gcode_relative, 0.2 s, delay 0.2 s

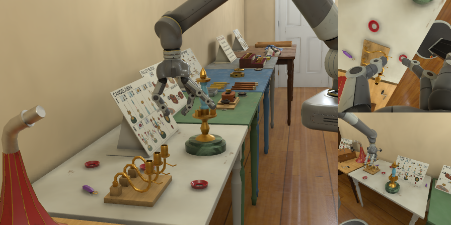R 543 293 1040, 0 -1 -100, -80 -60 1, 37, tips 0 -32 175, 30 124 157, 0 29 178, -30 124 157. Base. Camera -290 1431 1374, 59 -78 -24, -80 -59 -5

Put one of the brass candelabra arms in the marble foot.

G91 G1 X-1.2 Y23.8 Z-23.0 A0.0 B0.0 C0.5 S37.3
